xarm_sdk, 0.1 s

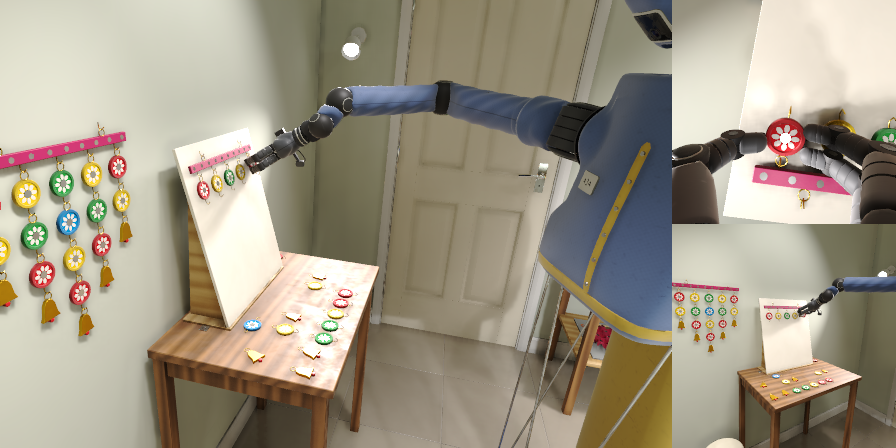R 919 -616 392, 81 -26 -53, 26 96 -9, 39, tips 0 -31 159, 15 31 160, -15 30 160. Base. Camera 770 806 720, -9 -93 -35, -100 7 6
arm.set_servo_cartesian([918.6, -616.3, 392.4, -170.9, 57.5, 172.8])
arm.set_gripper_position(220)
arm.move_thumb(0.0, -31.1, 158.6)
arm.move_index(15.2, 31.5, 160.3)
arm.move_middle(-15.2, 30.0, 160.1)
base.move(0.0, 0.0, 0.0)

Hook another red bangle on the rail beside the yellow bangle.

arm.set_servo_cartesian([921.4, -616.8, 387.3, -169.1, 63.5, 174.8])
arm.set_gripper_position(137)
arm.move_thumb(0.0, -20.2, 153.6)
arm.move_index(15.2, 22.3, 156.5)
arm.move_middle(-15.2, 23.3, 157.2)
base.move(0.0, 0.1, 0.0)
